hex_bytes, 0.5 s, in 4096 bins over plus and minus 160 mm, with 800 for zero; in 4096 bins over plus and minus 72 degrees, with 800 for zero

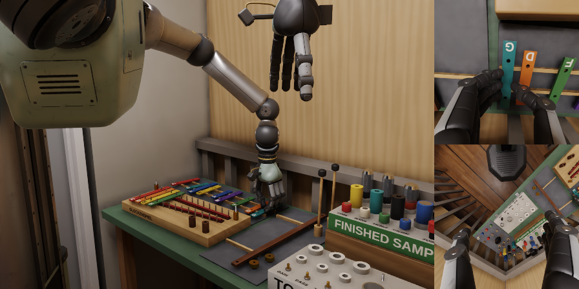R 132 65 679, 0 100 0, -4 0 100, 126, tips 0 -75 145, 23 74 147, 0 74 147, -23 74 147. L 152 498 1209, 0 100 0, -68 0 73, 13, tips 0 16 145, 23 -14 147, 0 -14 146, -23 -14 147. Base. Camera 531, -1 24 97, 100 3 0

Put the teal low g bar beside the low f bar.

800800800800800800000800800800800800800800800800800800800806805822800800800EF58007C78008008367FF8008288018008237FC800800800
